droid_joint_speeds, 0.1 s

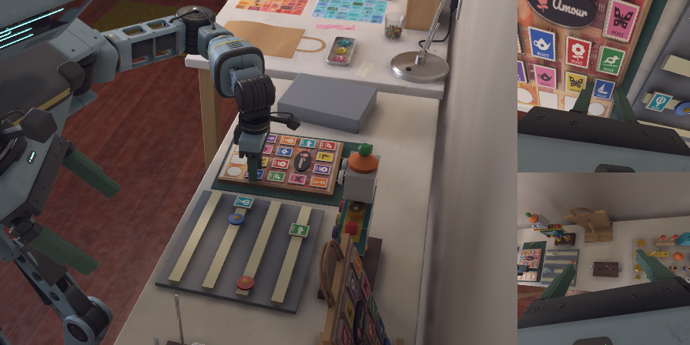R joints -15 141 75 76 118 -72 10, 610 -209 452, 54 36 -76, 50 -87 -5, 110. L joints 97 78 -73 115 85 -89 55, 424 418 31, -1 0 -100, 33 -94 -1, 37. Torso joints 388. Base. Camera 1055 -569 951, -42 66 -62, 85 53 -1

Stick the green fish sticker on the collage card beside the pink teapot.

[0.00, 0.00, 0.00, 0.00, 0.00, 0.00, 0.00, 0.00, 0.12, -0.03, 0.11, 0.00, 0.11, -0.20, 0.01, 0.66, 0.000, 0.000, 0.000, 0.00]
